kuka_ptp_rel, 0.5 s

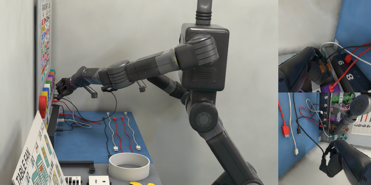R joints -7 25 -7 135 -5 -71 -30, 407 -304 125, 44 -62 -65, 82 58 0, 6, tips 18 32 106, 18 60 107, 7 46 62, -10 44 56, -22 42 51. L joints 68 -11 -87 44 31 -27 -17, 641 -179 100, 76 10 -64, -13 99 0, 6, tips 20 -32 106, 19 -61 107, 7 -45 62, -10 -44 56, -22 -42 51. Torso joints 341. Base. Camera 198 1695 601, 2 -97 -23, -100 -4 6

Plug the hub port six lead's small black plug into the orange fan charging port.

R: GRIP(0.0)
L: PTP_REL {A1 -0.99, A2 1.16, A3 0.63, A4 3.85, A5 -3.54, A6 -2.32, A7 2.65}
L: GRIP(6.8)
L: SET_thumb({thumb_x -2.0, thumb_y -0.6, thumb_z 0.4})
L: SET_middle({middle_x 0.0, middle_y 1.7, middle_z 11.2})
L: SET_ring({ring_x 0.6, ring_y 3.2, ring_z 8.0})
L: SET_little({little_x 0.1, little_y 1.4, little_z 5.9})
